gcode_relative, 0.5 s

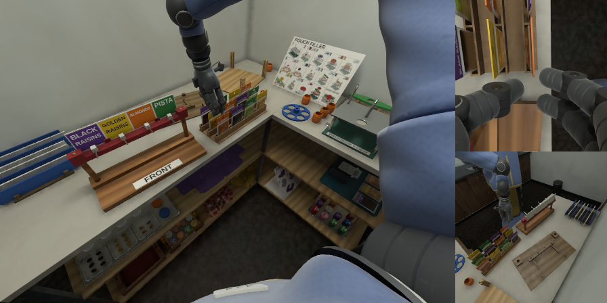R 766 -181 191, 2 -16 -99, -94 -34 4, 14, tips 0 -19 177, 15 18 178, -15 17 178. Base. Camera 133 -30 634, 64 -21 -74, -32 -95 0

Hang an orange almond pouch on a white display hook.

G91 G1 X6.3 Y-13.2 Z-30.6 A-1.1 B-1.1 C5.5 S14.0
